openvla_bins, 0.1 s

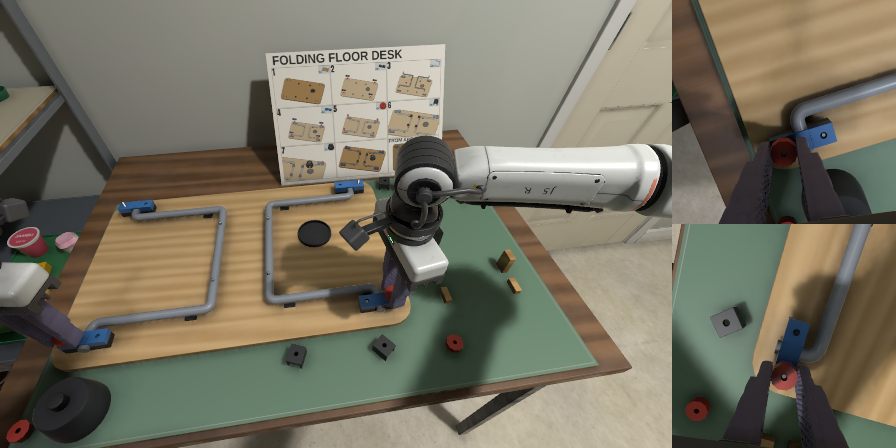R 97 116 542, 0 67 74, -29 -71 64, 25. L -422 173 491, 0 67 74, 100 1 -2, 25. Base. Camera 540, 0 -67 -74

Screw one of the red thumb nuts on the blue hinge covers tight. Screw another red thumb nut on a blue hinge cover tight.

128 128 128 127 136 137 79 128 128 128 128 135 135 80 128 128 128
